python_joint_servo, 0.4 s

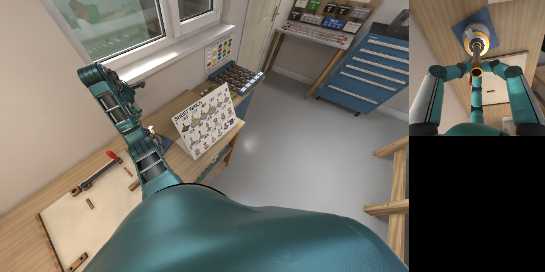R joints -18 55 86 -19 -105 -162, 617 136 305, -1 0 -100, -98 20 1, 16, tips 0 -17 151, 14 8 152, -13 7 152. Torso joints 685. Base. Camera 98 -24 768, 53 -19 -83, -33 -94 0
arm.servo_j([-0.310, 0.967, 1.499, -0.332, -1.827, -2.819])
arm.gripper.move(0.016)
arm.move_thumb(0.000, -0.017, 0.151)
arm.move_index(0.014, 0.008, 0.152)
arm.move_middle(-0.013, 0.007, 0.152)
torso.move(0.685)
base.move(0.000, 0.000, 0.000)

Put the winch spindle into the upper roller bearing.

arm.servo_j([-0.307, 0.941, 1.514, -0.322, -1.811, -2.810])
arm.gripper.move(0.001)
arm.move_thumb(0.001, 0.003, 0.141)
arm.move_index(-0.006, -0.012, 0.136)
arm.move_middle(0.002, -0.004, 0.142)
